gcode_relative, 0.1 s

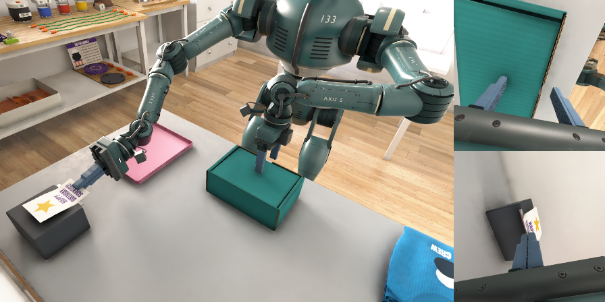R 773 -286 82, 98 -5 -19, 18 -4 98, 0. L 447 60 90, 10 0 -100, -99 11 -10, 75. Base. Camera 1028 227 600, -69 -35 -63, -49 87 6

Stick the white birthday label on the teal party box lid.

T1 G91 G1 X-4.7 Y0.6 Z5.0
T2 G91 G1 X2.5 Y4.6 Z9.9 A-0.3 B0.4 C3.3 S70.6
